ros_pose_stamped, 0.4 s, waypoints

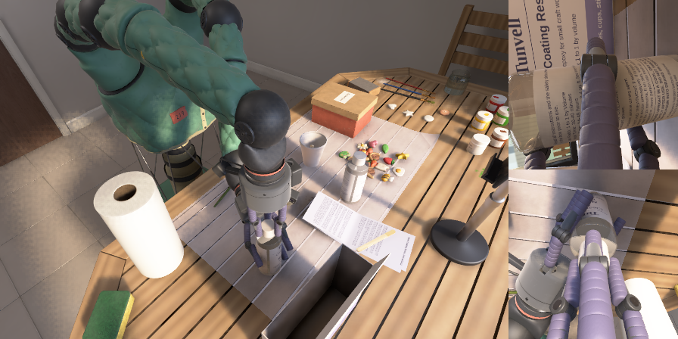R 735 -241 152, 1 0 -100, 66 -76 1, 28. L 756 -240 67, 87 -42 -27, -43 -34 -84, 69. Camera 956 -482 624, -51 50 -70, 75 66 -6
right_pose: {position: {x: 0.7351, y: -0.2412, z: 0.1524}, orientation: {x: 0.937, y: 0.350, z: 0.002, w: 0.002}}
right_gripper: {position: 0.0276}
left_pose: {position: {x: 0.7558, y: -0.2403, z: 0.0675}, orientation: {x: -0.581, y: 0.544, z: -0.579, w: 0.178}}
left_gripper: {position: 0.0689}

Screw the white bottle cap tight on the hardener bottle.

right_pose: {position: {x: 0.7348, y: -0.2410, z: 0.1512}, orientation: {x: 0.990, y: -0.144, z: 0.000, w: -0.001}}
right_gripper: {position: 0.0000}
left_pose: {position: {x: 0.7555, y: -0.2402, z: 0.0675}, orientation: {x: -0.580, y: 0.542, z: -0.581, w: 0.179}}
left_gripper: {position: 0.0594}
